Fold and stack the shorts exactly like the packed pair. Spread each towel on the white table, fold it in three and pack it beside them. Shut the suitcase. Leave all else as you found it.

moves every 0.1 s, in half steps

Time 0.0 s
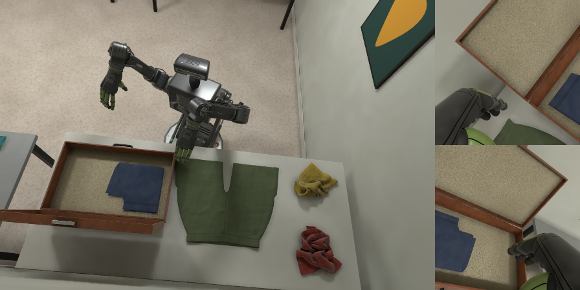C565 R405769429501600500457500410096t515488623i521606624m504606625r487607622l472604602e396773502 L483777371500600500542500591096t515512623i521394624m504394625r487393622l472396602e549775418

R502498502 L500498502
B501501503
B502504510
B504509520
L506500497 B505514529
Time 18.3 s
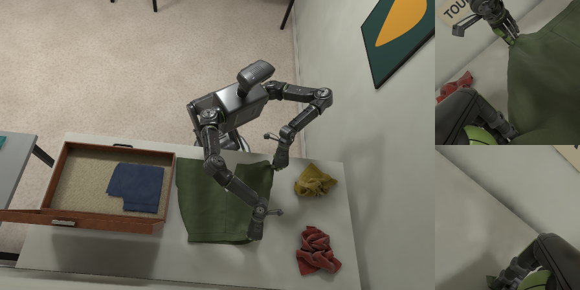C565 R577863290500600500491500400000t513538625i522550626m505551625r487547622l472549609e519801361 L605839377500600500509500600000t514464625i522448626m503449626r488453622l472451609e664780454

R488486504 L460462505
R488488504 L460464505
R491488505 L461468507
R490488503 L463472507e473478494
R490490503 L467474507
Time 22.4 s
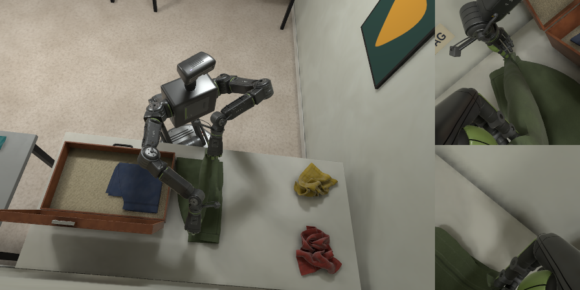C565 R500860297500600500491500400000t513538625i522550626m505551625r487547622l472549609e442799368 L517828385500600501509499600000t514464625i522448626m503449626r488453622l472451609e581773457

hold
hold
R500498502499500492500 L496500503500500498500
R498500502498500484500 L492500503499500496500
R496500503497500480500 L490500503499500494500
R496500503497500480500 L490500503499500494500
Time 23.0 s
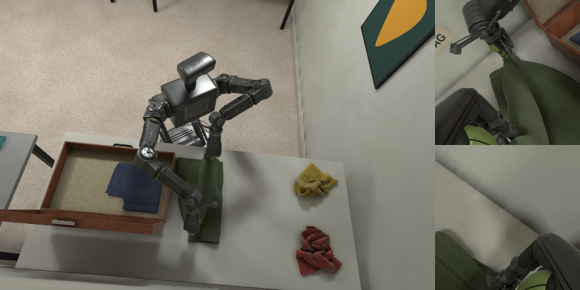C565 R501860297510600499491500400000t513538625i522550626m505551625r487547622l472549609e437800368 L516828385503600500509499600000t514464625i522448626m503449626r488453622l472451609e579772456

R498500502499500478500 L490502503499500494500
R498502502499500476500 L488502504499500492500
R498502502497500474500 L488502504499500492500
R496502503496500472500 L486502504499500492500
R496502503498498472500 L486502504499500492500
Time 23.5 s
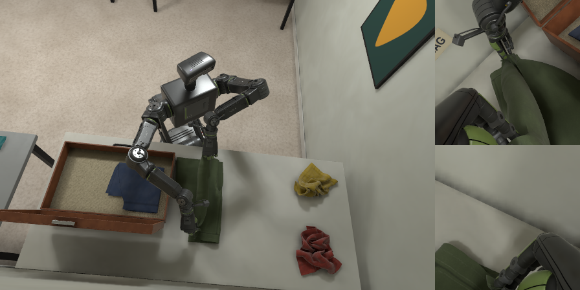C565 R501861297532595497491500400000t513538625i522550626m505551625r487547622l472549609e427803369 L513829385510600500509500600000t514464625i522448626m503449626r488453622l472451609e574770454

R497504504499498474500 L488502504499500492500
R498504502497500474500 L488502504499500492500
R500502502497500474500 L488502504499500492500
R498502502499500476500 L489502506499500494500
R498502502499500478500 L491500505499500494500
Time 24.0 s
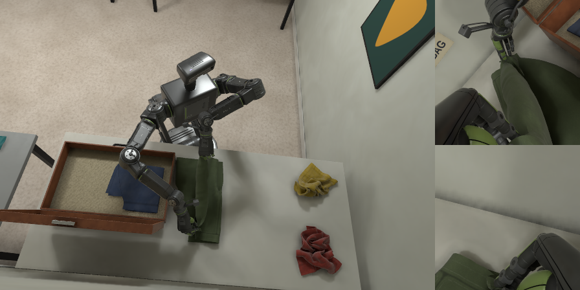C565 R501862297554584496491500400000t513538625i522550626m505551625r487547622l472549609e417809370 L510830386517599499509500600000t514464625i522448626m503449626r488453622l472451609e568768452

R498502502497500480500 L490500503499500494500
R499502504498500482500 L492500503499500496500
L496500503
hold
hold
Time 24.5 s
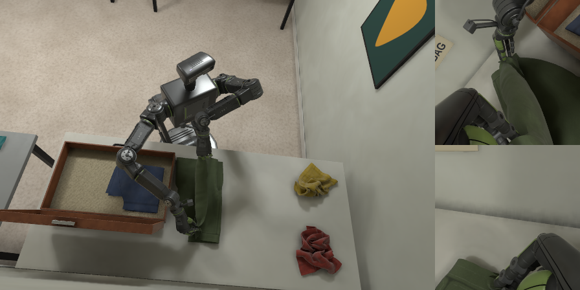C565 R501863297564577494491500400000t513538625i522550626m505551625r487547622l472549609e414812371 L508831386520598499509500600000t514464625i522448626m503449626r488453622l472451609e565767451

R502498502
hold
hold
hold
R503496504 L503498504 B499499500
R504496503 L504498503 B499498500
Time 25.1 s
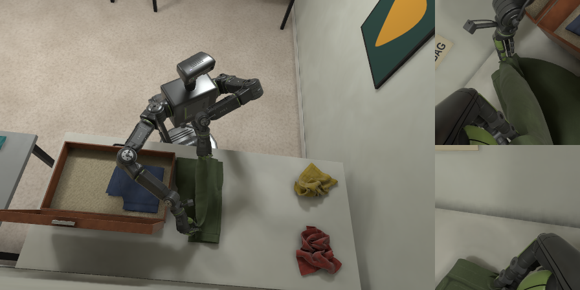C565 R501863297564577495491500400000t513538625i522550626m505551625r487547622l472549609e414812371 L508831386520598499509500600000t514464625i522448626m503449626r488453622l472451609e565767451

R508496503 L506498503 B498497500
R510498501 L510498501 B497496500
R512498500 L514498502 B496495500
R514496502 L514496502 B496494500
R518496502 L516496502 B495493500
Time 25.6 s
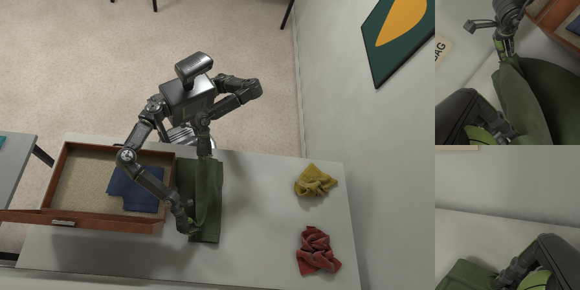C565 R501863297564577495491500400000t513538625i522550626m505551625r487547622l472549609e413812370 L508831386520598499509500600000t514464625i522448626m503449626r488453622l472451609e565768452

R520496501 L520498501 B494492500
R522498501 L522498501 B494491500
R524496501 L524498501 B493491500
R526498499 L526498500e513498510 B492490500
R528498500 L529496502e514498512 B492489500
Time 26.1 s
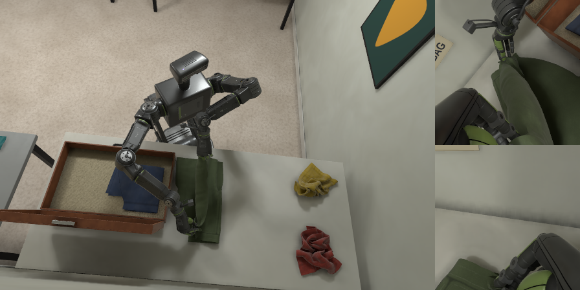C565 R501863297563577495491500400000t513538625i522550626m505551625r487547622l472549609e413812369 L508831386520598499509500600000t514464625i522448626m503449626r488453622l472451609e563768455

R528496500 L529496502498500498500 B492488500
R530496500 L528498500 B491488500
R532496500 L532498498500500500500 B491488500
R533496502e530496496 L532498500 B491487500
R534496499e534496495 L534498499 B491487499
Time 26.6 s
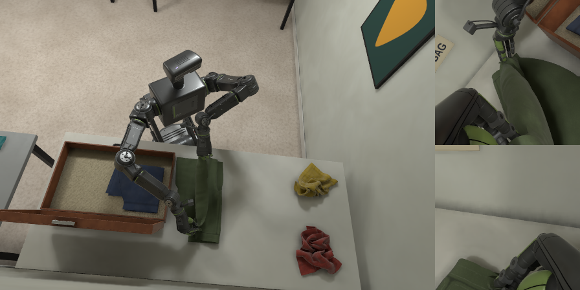C565 R501863297564577495491500400000t513538625i522550626m505551625r487547622l472549609e412811368 L508831385520598498509500600000t514464625i522448626m503449626r488453622l472451609e560770459

R532496500e532500496 L534498499 B490487500
R532498500e534502495 L534496499 B490487500
R534498501 L533496502 B490486500
R532496500 L533496502 B490486500
R532498498 L532498500 B490487500
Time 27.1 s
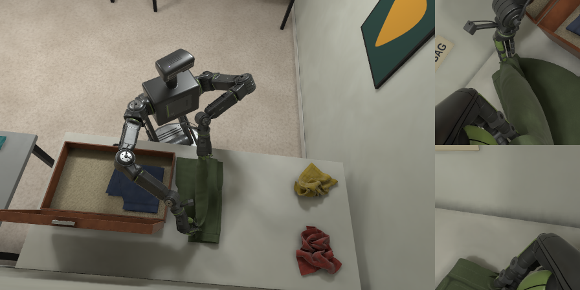C565 R501863297564577495491500400000t513538625i522550626m505551625r487547622l472549609e412812368 L508831386520598498509500600000t514464625i522448626m503449626r488453622l472451609e557772463

R532496500498500498500 L532498500 B491487500
R534496501 L534498499 B491487500
R532496500 L532498500 B491488500
R528498500 L528498500 B491488499
R526496500 L528496500 B492489499
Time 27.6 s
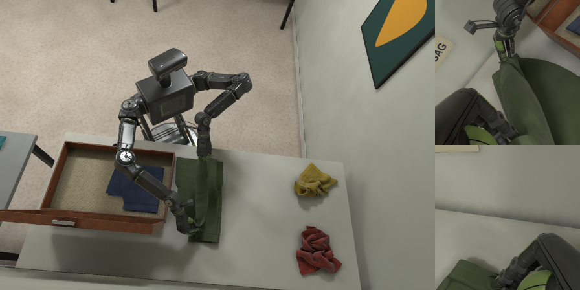C565 R501863297564577494491500400000t513538625i522550626m505551625r487547622l472549609e411813369 L508831385521598498509500600000t514464625i522448626m503449626r488453622l472451609e554775466

R524498501 L526498500 B492489500
R526498500 L524498501 B493490500
R524496501 L522498501 B493491500
R520496501 L520496501e507502509 B494492500
R518496502 L518496502e505500507 B494492500
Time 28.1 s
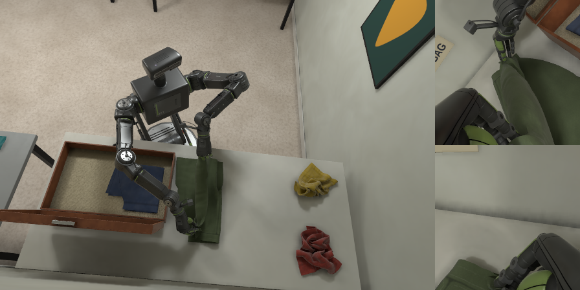C565 R501863297564577494491500400000t513538625i522550626m505551625r487547622l472549609e412814370 L508831386520598498509500600000t514464625i522448626m503449626r488453622l472451609e550777470

R514496502 L514496502 B495493500
R512498500 L512498500 B496495500
R510498501 L512498500 B497496500
R510498501 L512498502 B498497500
R506496503 L506498503 B498497500
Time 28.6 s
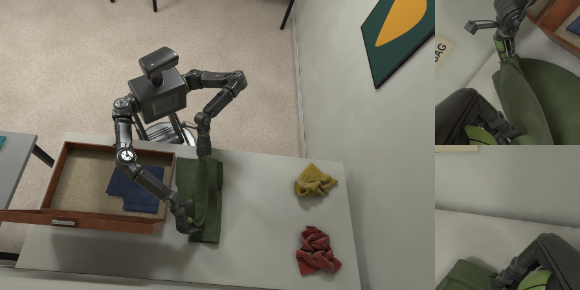C565 R501863297564577494491500400000t513538625i522550626m505551625r487547622l472549609e412815371 L508831386521598498509500600000t514464625i522448626m503449626r488453622l472451609e548777471

R503496504
R500496502500500500500
hold
hold
hold
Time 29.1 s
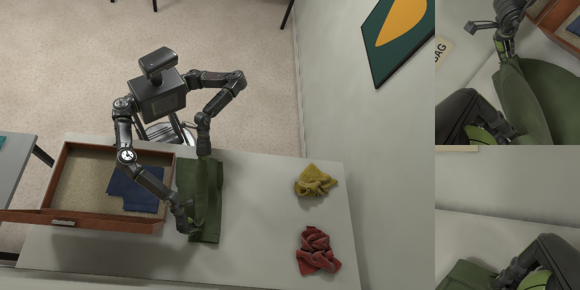C565 R501863296564577494491500400000t513538625i522550626m505551625r487547622l472549609e412815371 L508831386521598498509500600000t514464625i522448626m503449626r488453622l472451609e548777471

hold
hold
hold
hold
R499498504500500498500 L494500503499500494500
R499498504499500496500 L486502504498500486500
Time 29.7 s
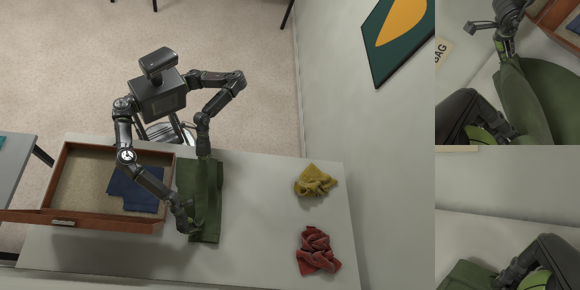C565 R501863297565576494491500400000t513538625i522550626m505551625r487547622l472549609e412815371 L507831386524597498509500600000t514464625i522448626m503449626r488453622l472451609e547777471

R496498503499500496500 L480504505498500482500
R496500503499500496500 L478504505498500482500
R496500503499500496500 L478506505500500482500
R496500503499500494500 L478508505499500480500
R496500503499500494500 L476510505497500478500
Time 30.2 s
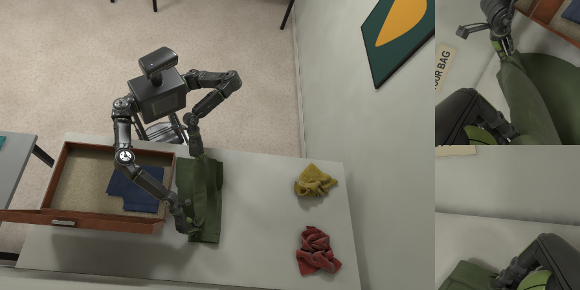C565 R500863297568573494491500400000t513538625i522550626m505551625r487547622l472549609e410816370 L502833386541591496509500600000t514464625i522448626m503449626r488453622l472451609e539772466

R496500503499500494500 L476512505497500476500
R499500504499500494500 L474514505499500476500
R499500504499500494500 L474516505499500476500
R499500504499500494500 L474516505497500476500
R496498503499500494500 L473516506497500476500
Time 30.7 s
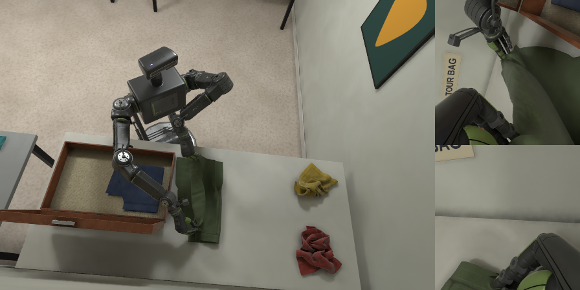C565 R500864297572569493491500400000t513538625i522550626m505551625r487547622l472549609e408817370 L496837387560580494509500600000t514464625i522448626m503449626r488453622l472451609e527768458

R496498503499500494500 L473518506497500474500e435490468
R498500502499500494500 L474520505499500474500
R501500504499500494500 L474522503499500476500e449512463
R501500504499500494500 L476524505497498478500e462528457
R501500504 L476524505497500478500e468534456
